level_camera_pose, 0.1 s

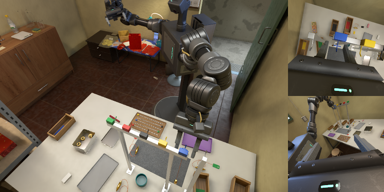R -208 469 1183, 34 23 -91, -94 13 -32, 110. L 113 538 258, -22 87 -44, -89 0 45, 47. Base. Camera 945, -3 72 69, 100 5 0
R448617546534523409406513468110 L528634314478587456411500545047 B500500500

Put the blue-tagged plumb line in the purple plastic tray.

L528634315478587455411500545044
